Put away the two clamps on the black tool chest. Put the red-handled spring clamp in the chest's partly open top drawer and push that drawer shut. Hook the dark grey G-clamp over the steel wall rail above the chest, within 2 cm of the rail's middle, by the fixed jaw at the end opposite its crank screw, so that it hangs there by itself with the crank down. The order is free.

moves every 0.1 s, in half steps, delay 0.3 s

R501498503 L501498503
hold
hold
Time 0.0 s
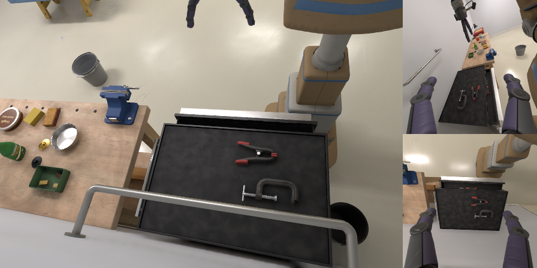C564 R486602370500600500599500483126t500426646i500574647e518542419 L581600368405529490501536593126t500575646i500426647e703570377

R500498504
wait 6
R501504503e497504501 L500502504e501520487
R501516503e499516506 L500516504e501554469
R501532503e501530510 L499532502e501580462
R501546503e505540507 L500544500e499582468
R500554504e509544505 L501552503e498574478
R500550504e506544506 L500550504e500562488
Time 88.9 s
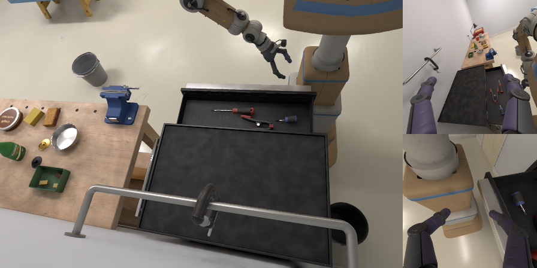C564 R547729430560575472458500409075t500454646i500546647e460646463 L581603369405530490501536593126t500575646i500426647e703579371

R486516426
R481510405
R481508398i500508501
R481508401i500510501
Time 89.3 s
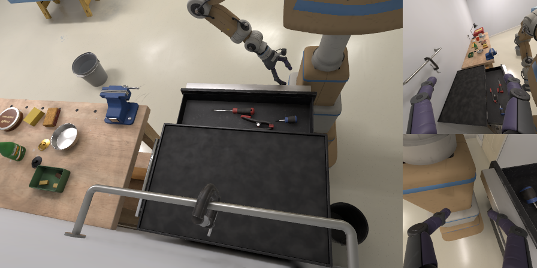C564 R548740428561573471458500409070t500454646i500540646e464653462 L581603369405530490501536593126t500575646i500426647e703579371

R481506401i500509501
R480506403i500509500
R479506404
R479504406i500507500
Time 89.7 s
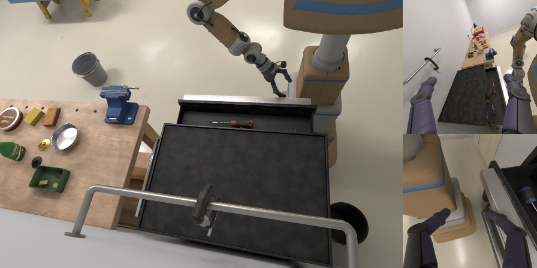C564 R545741410560574470457498410071t500454646i500542647e464656454 L581603369405529490501536593126t500575646i500426647e703579371

R478504408
R481504419
R485504437e509506450
R488502452
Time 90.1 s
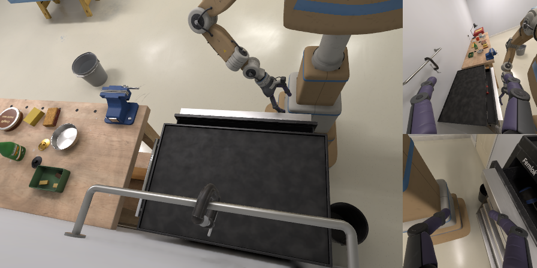C564 R542741391561574470458498409075t500454646i500545647e465659444 L581603369405529490501536593126t500575646i500426647e703579371

R491500466i500505499
R497496480i500500499
Ri500501499
R500496491
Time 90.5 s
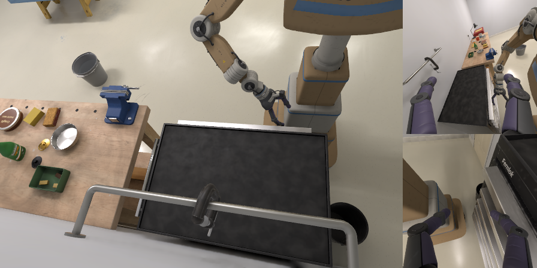C564 R539742377561574471458499409079t500454646i500549647e467660435 L581603368405530490501536593126t500575646i500426647e703579371

Ri500506499
Ri500508500
R503490499
R503476506i500511500
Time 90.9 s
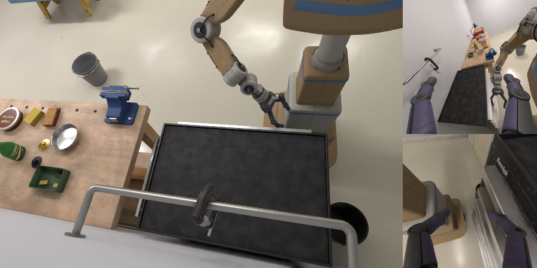C564 R539742375561574471457500410071t500454646i500542647e467660433 L581603369405530490501536593126t500575646i500426647e703579371

R506456519
R508440536i500505499
R508430548499498502500i500498500
R508428548i500495500
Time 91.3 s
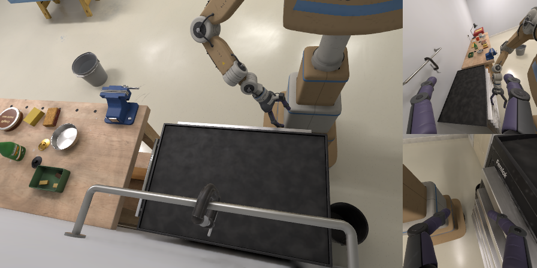C564 R539740375561574471457500410075t500454646i500546647e467660434 L581603368405530490501536593126t500575646i500426647e703579371

R507436541500498500500
R507452529 L502498501
R505470516
R504484509
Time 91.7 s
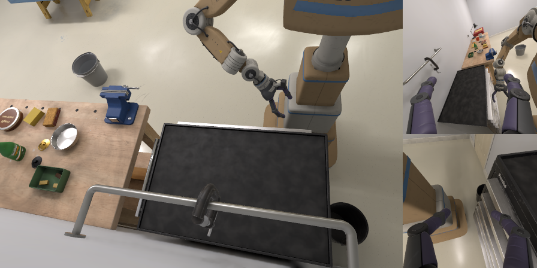C564 R540727383560575471458499409078t500454646i500548646e461653439 L581603369405529490501536593126t500575646i500426647e703579371

hold
hold
hold
hold
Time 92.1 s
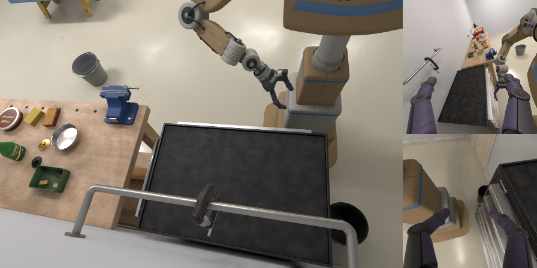C564 R541720387560575472458499409075t500454646i500546646e458649440 L581603368405529490501536593126t500575646i500426647e703579371

hold
R501500503
hold
R501498503
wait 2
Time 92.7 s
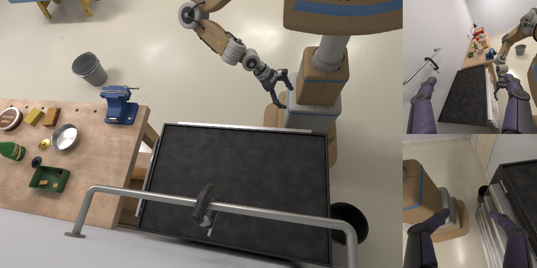C564 R541721387561574472458500409075t500454646i500546646e458649441 L581603368405530490501536593126t500575646i500426647e703579371

hold
hold
hold
hold
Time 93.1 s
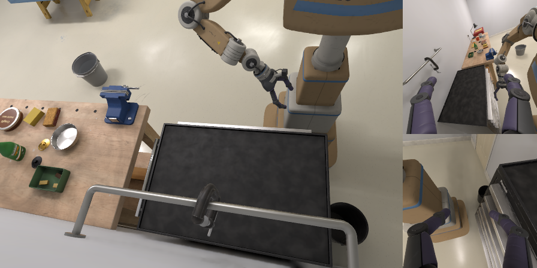C564 R541721387561574472458500409075t500454646i500546646e458649441 L581603368405530490501536593126t500575646i500426647e703579371

hold
hold
hold
hold
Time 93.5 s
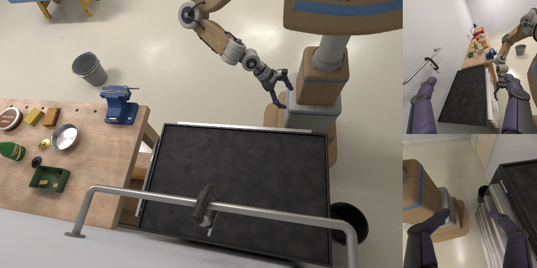C564 R541721387561574472458500409075t500454646i500546646e458649441 L581603368405530490501536593126t500575646i500426647e703579371

done
